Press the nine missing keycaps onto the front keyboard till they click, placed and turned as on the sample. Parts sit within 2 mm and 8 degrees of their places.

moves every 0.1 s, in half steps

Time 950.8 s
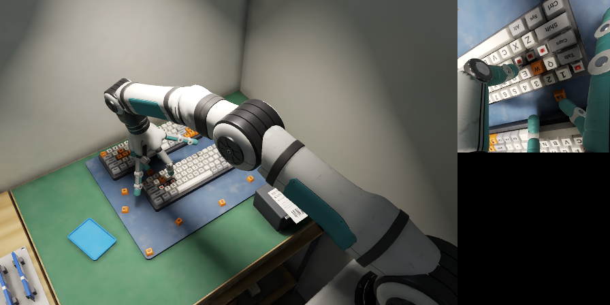C549 R463711416529595493431526567075t500455647i609465633m527538648r474536646l387463629e517615358

Rm499499499
hold
hold
R497484500500494508500t500504500m498497500r502497500
R487472499501486520500t500507500m496495500r504495500
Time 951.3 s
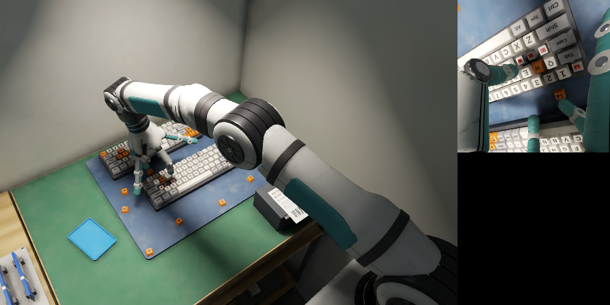C549 R463710416528596493429525566073t500456647i609465633m526536646r474536646l387463629e518613358

R475476501502474534500t500510500m494492500r506492500
R468492503502468540500t500511500m493491500r507491500
R470498503503472535500t500512500m493490500r507491500
R479500503504480525500t500512500m493490500r507490500
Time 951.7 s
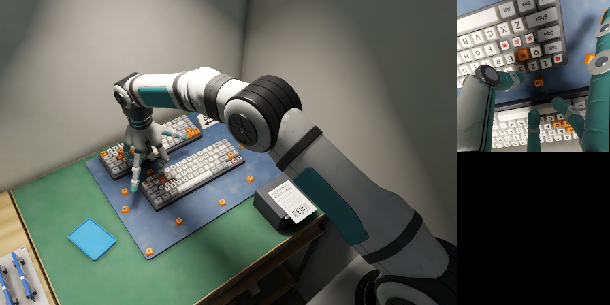C549 R456707417504600499414504551049t500468647i609465633m519527647r481527647l387463629e522600356

R490500502504488514500m493490500r507491500
R500500500500496506500t500505500m497496500r503496500
Rt500504500m497496500r503496500
Rt500507497i503499497m497496498r503496498l502500501
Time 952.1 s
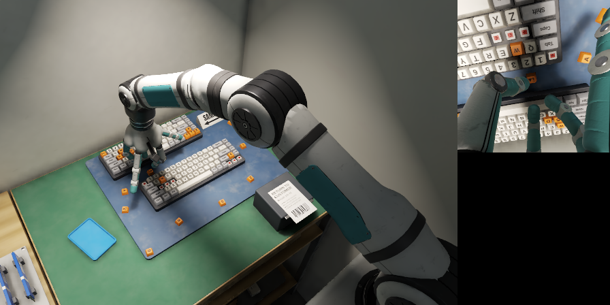C549 R454708418498600500411498546031t500477647i609465633m514519647r486519647l387463629e523598356

R506496500501502499500t500498500i504499496m501501500r499501500l501500500
R514492499498510490500t500493500m504505500r496505500l499500500
R527492500495518479500t500488501m506509501r493509501
R540500501494526468500t500488500m507510500r493509500
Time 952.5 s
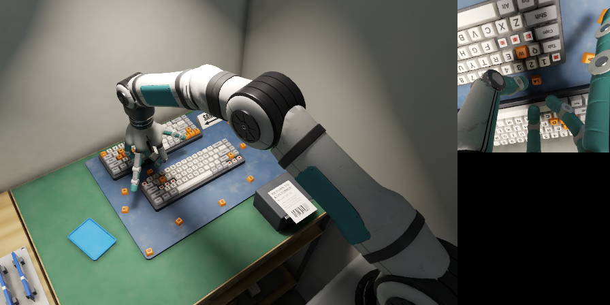C549 R457707418505600498415505552038t500473646i609465633m516522646r484522646l387463629e522600357

R548506500496530462500t500488500m507510500r493510500
R541508499499526465500t500488500m507510500r493510500
R530506500500518476500t500489500m507509500r493510500
R517502499501510487500
